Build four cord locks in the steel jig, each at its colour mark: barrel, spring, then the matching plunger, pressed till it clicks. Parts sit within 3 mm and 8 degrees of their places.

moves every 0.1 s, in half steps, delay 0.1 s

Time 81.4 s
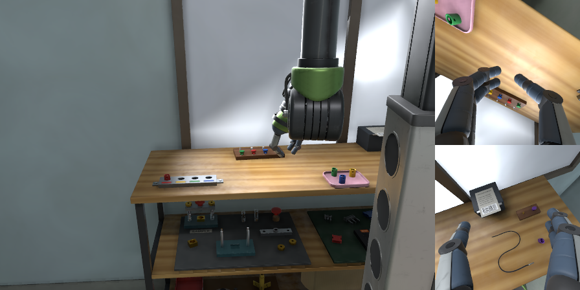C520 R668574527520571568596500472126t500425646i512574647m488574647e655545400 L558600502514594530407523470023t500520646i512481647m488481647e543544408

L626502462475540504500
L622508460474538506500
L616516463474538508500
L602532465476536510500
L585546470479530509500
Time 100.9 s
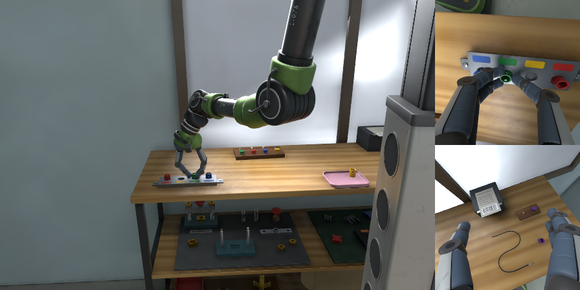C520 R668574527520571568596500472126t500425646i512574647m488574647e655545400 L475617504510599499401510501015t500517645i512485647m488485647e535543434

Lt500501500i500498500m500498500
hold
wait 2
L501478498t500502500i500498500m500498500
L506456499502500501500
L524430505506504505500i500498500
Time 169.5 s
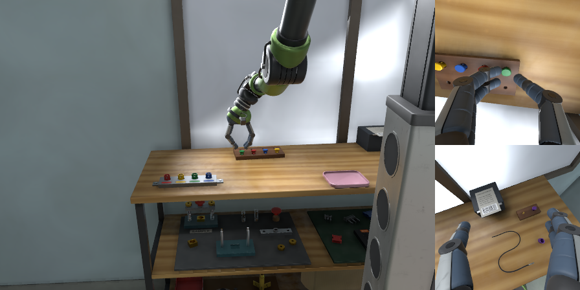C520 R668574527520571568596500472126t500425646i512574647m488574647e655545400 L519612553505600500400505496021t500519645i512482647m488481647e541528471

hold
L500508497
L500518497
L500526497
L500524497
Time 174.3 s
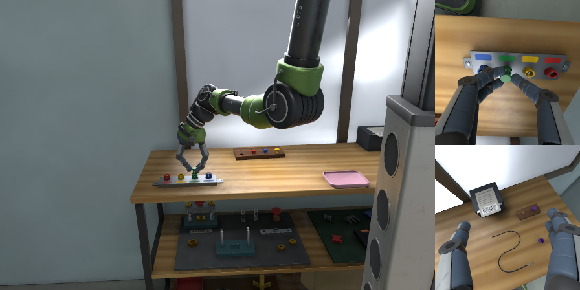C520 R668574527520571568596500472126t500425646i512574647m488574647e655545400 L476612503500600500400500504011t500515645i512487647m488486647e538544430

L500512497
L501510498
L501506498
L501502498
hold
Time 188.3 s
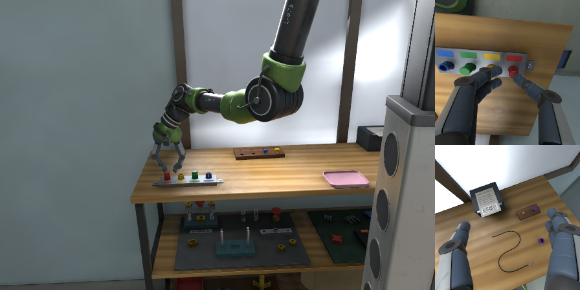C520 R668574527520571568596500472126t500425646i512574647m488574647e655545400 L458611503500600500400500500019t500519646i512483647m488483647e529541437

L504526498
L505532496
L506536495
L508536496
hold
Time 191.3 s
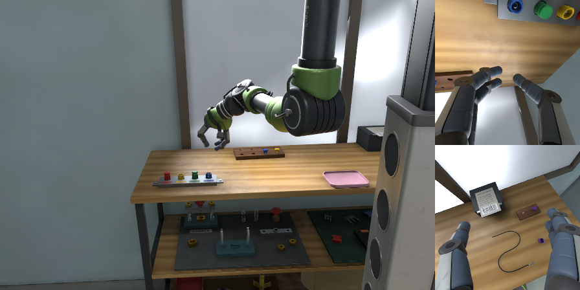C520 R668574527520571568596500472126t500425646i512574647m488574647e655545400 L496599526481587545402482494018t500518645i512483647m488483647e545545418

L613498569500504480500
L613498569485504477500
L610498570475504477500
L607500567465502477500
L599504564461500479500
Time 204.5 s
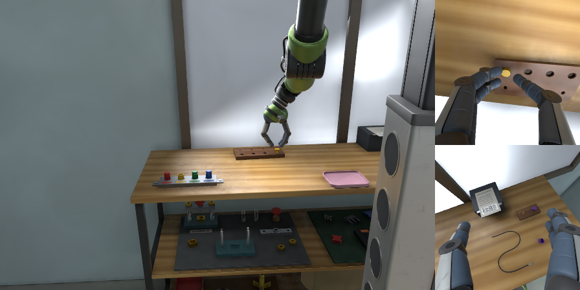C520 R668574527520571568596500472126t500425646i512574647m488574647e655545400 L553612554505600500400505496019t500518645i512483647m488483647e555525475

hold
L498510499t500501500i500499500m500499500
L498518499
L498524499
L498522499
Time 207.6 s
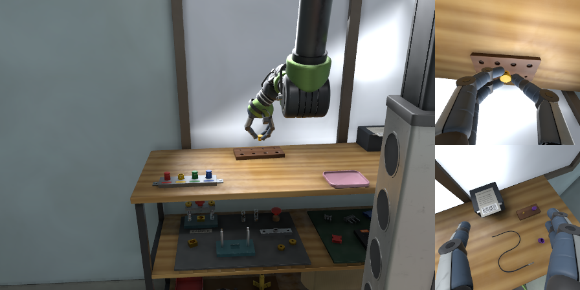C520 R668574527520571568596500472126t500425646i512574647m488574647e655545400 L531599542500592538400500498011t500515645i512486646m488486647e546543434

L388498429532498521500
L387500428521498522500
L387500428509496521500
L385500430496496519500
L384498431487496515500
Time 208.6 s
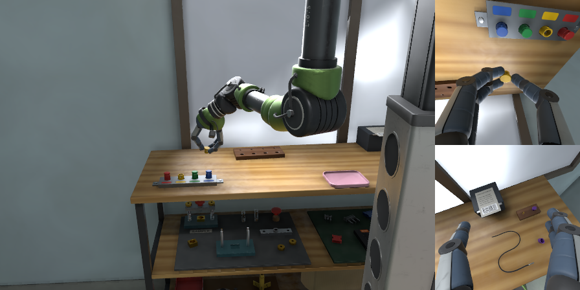C520 R668574527520571568596500472126t500425646i512574647m488574647e655545400 L482599514485595529401485498011t500515645i512486646m488486647e544545420

L409512449458500480500
L417524455462500478500
L428538460468502477500
L449546471477502484500
L471546482487500491500
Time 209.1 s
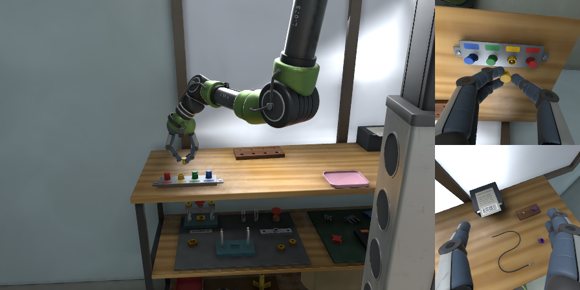C520 R668574527520571568596500472126t500425646i512574647m488574647e655545400 L465605504501600503400501501011t500515645i512486646m488486647e534543433

L490534490
hold
hold
hold
hold
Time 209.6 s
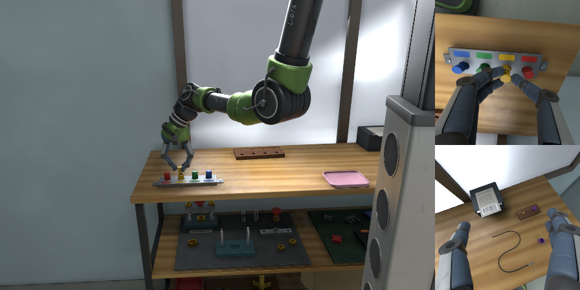C520 R668574527520571568596500472126t500425646i512574647m488574647e655545400 L464610503502600501400502501011t500515645i512486646m488486647e532542434

L501500498
L503504500503500502500
L503508500505498504500
L504512498506498505500
L501512498
L501514498
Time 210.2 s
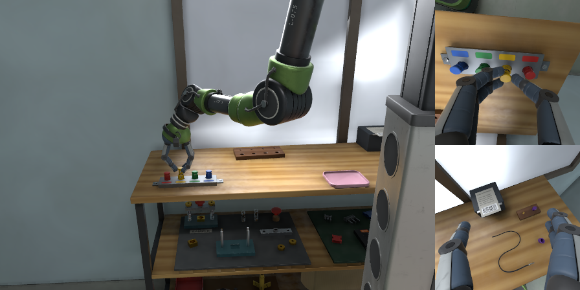C520 R668574527520571568596500472126t500425646i512574647m488574647e655545400 L464612503500600504400500500011t500515645i512486646m488486647e533543433

L501512498
L501512498
hold
hold
hold
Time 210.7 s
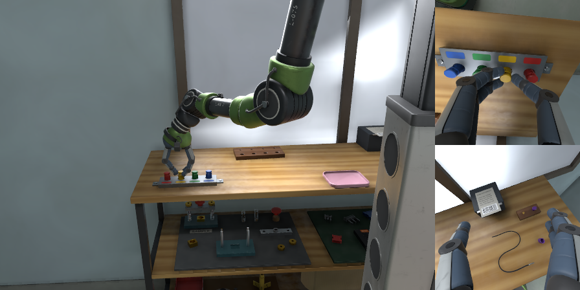C520 R668574527520571568596500472126t500425646i512574647m488574647e655545400 L464614504500600504400500500011t500514645i512486646m488486647e533543433

Lt500499500i500501500
Lm500501500
Lt500501500i500499500m500499500
Lt500502500i500498500m500497500
Lt500503500i500497500
Lt500502500
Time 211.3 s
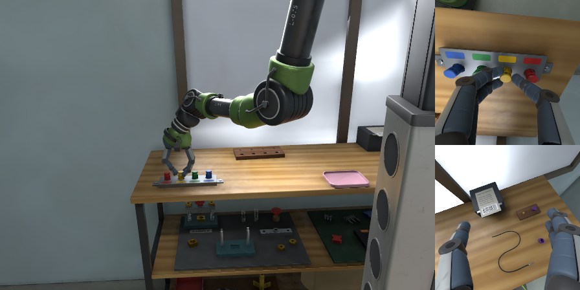C520 R668574527520571568596500472126t500425646i512574647m488574647e655545400 L464614504500600504400500500016t500517646i512484646m488484647e533543433

Li500499500
Lm500499500
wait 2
L503484500i500499500
L508472499498500499500
L523470499496500499500
L536480499493500500500
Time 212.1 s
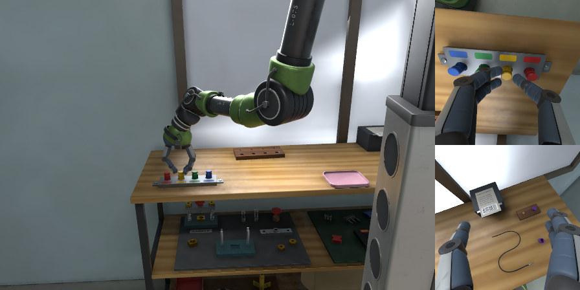C520 R668574527520571568596500472126t500425646i512574647m488574647e655545400 L466611504500600503400500500018t500518646i512483646m488483647e534543433

L533498499
L522514496496500499500
L510522497
L505526496t500501500
L504532495
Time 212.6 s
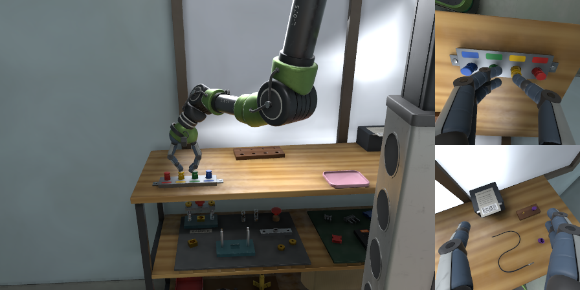C520 R668574526520571568596500472126t500425646i512574647m488574647e655545400 L469611504499600500400499500017t500517645i512483646m488483647e535543433

L506536495
L506534495
Lt500503503
L506524495t500504503
L506514495t500504504
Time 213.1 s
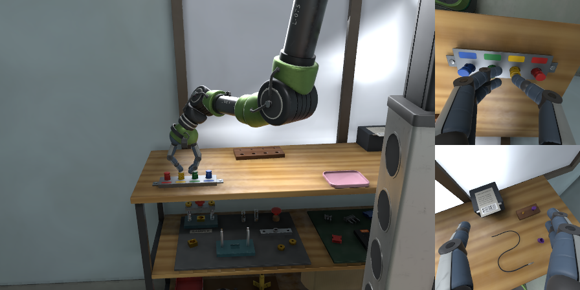C520 R669574526520570568596500472126t500425646i512574647m488574647e655545400 L469612504497600501400497500016t500516643i512483646m488483647e535543433

L505504496t500505504
L505496496
L502488497t500504503
L502484497
L500484497t500501501
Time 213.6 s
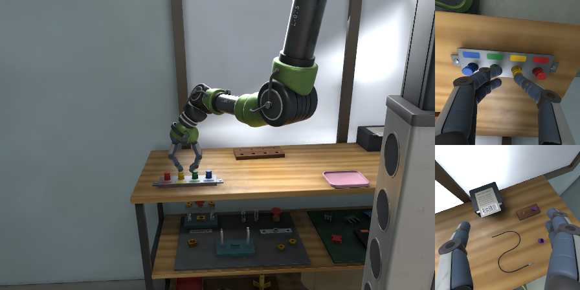C520 R668574527520571568596500472126t500425646i512574647m488574647e655545400 L470610504500600500400500500021t500521648i512483646m488483647e535543433

Lt500498499
Lt500497498
hold
L501498498
hold
L501488498t500508499i500492500m500492500
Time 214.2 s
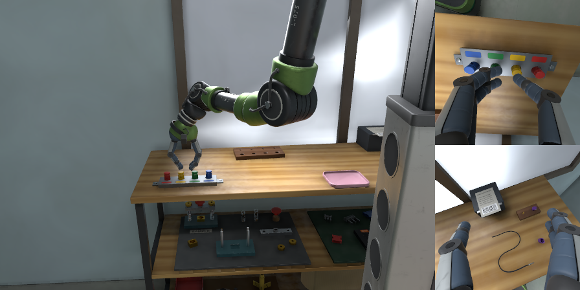C520 R668574527520571568596500472126t500425646i512574647m488574647e655545400 L470609504500600500400500500019t500518646i512483646m488483647e535543432

L501470498t500516499i500484500m500484500
L507444497502498504500t500523500i500477500m500477500
L516422494505494511500t500526500i500473500m500473500
L531418491510490520500t500527500i500472500m500472500
L544428490512484528500t500528500i500472500m500471500
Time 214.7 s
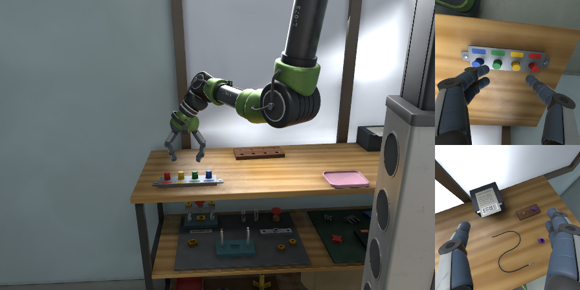C520 R668574527520571568596500472126t500425646i512574647m488574647e655545400 L472596503493600503400493496088t500553646i512448647m488448647e538544429

L554448487514482535500t500526500i500474500m500474500
L557464487515480538500i500482499m500482499
L557476487515480538500t500509499
L555484488514480539500
L554488490512480538500
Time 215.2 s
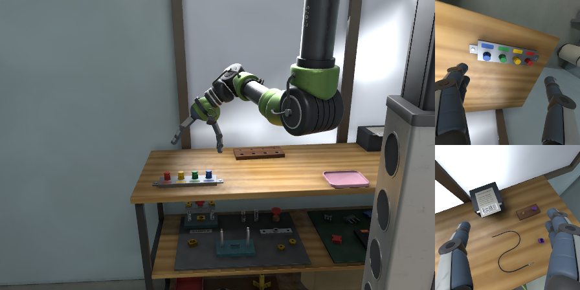C520 R668574527520571568596500472126t500425646i512574647m488574647e655545400 L483590501468594510406470481126t500575646i512426647m488426647e546545417

L555490488511480540500
L553492489512480538500
L550492489510482537500
L540494492508484530500
L532494493505488524500
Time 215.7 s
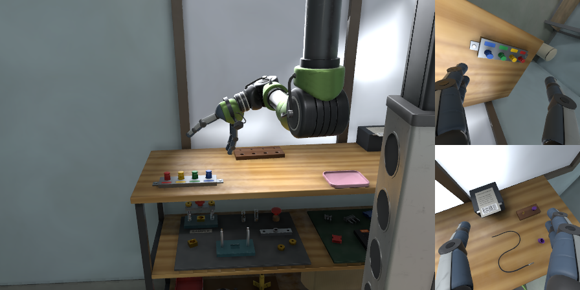C520 R668574527520571568596500472126t500425646i512574647m488574647e655545400 L493588499442581511422448466126t500575645i512426647m488426647e546545413

L521496495504492515500
hold
hold
hold
hold
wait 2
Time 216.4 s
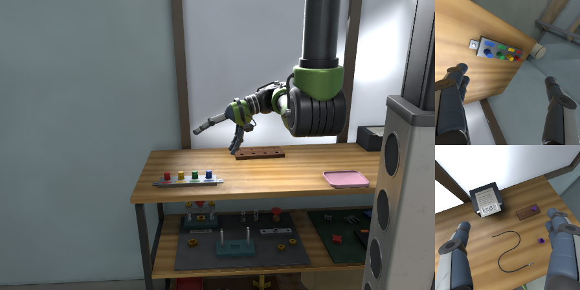C520 R668574527520571568596500472126t500425646i512574647m488574647e655545400 L495587499436576510427443463126t500575645i512426647m488426647e546545414

L500500500
hold
hold
L500500497
hold
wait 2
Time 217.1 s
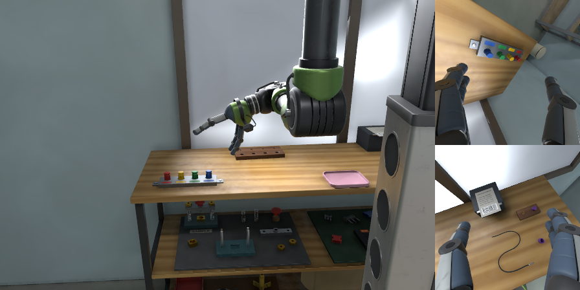C520 R668574527520571568596500472126t500425646i512574647m488574647e655545400 L495588499436576510427443463126t500575645i512426647m488426647e546545414

hold
hold
hold
hold
hold
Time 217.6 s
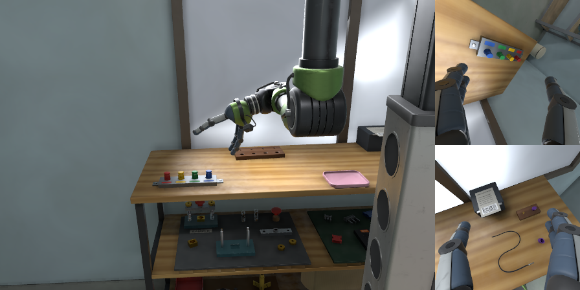C520 R668574527520571568596500472126t500425646i512574647m488574647e655545400 L495588499436576510427443463126t500575645i512426647m488426647e546545414

done
